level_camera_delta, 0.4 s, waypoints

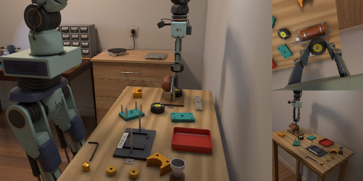R 177 270 1075, 0 100 0, 20 0 98, 55. Base. Camera 430, -1 34 94, 100 1 0

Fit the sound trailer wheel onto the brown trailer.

R500506500500500500492 B500500500
